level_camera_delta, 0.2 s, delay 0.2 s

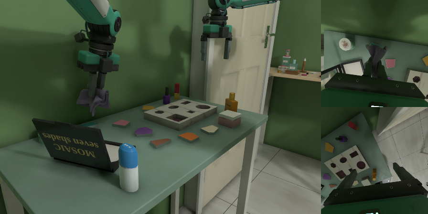R 220 100 957, 0 100 0, 85 0 52, 110. L -196 181 694, -21 98 6, 68 10 73, 14. Camera 304, 0 31 95, 100 -1 0

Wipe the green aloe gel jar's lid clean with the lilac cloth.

R500500500500500500500 L474496496500500502493
